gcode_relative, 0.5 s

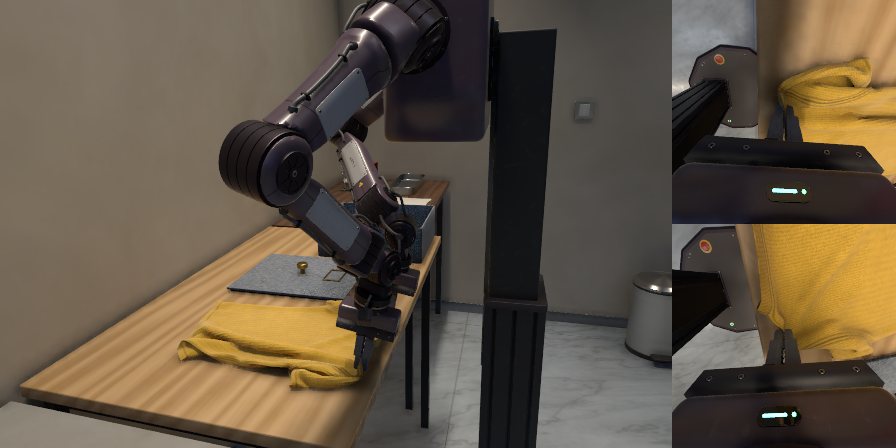R 160 -33 808, 18 0 -98, 98 0 18, 2. L 162 175 808, 17 0 -98, 98 0 17, 3. Base. Camera -80 1010 1333, 31 -91 -27, -95 -31 -4

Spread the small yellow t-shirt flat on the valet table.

T1 G91 G1 X0.0 Y0.0 Z0.0 A0.0 B0.0 C0.0 S30.2
T2 G91 G1 X0.0 Y0.0 Z0.0 A0.0 B0.0 C0.0 S30.5
